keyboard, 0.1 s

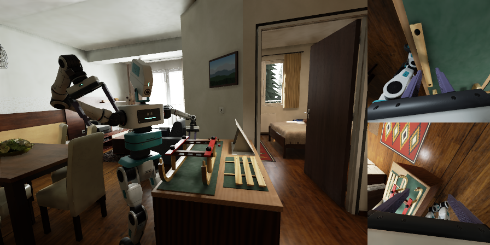R -370 58 754, 41 91 5, -91 42 -9, 128. L 62 439 1661, -11 90 -41, 96 -1 -28, 46. Base. Camera 504, -1 14 99, 100 5 0

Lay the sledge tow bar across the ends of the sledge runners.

L> a4 f7 q1
